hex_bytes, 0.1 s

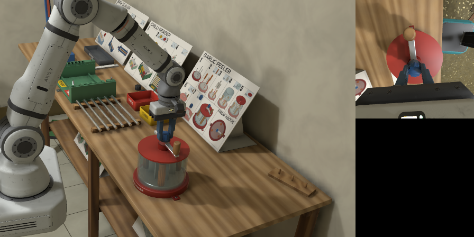R 27 747 1286, 0 100 0, -88 0 -47, 29. Camera 933, 4 47 88, 100 -9 0

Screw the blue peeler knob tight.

80180380180280BA7FFFF
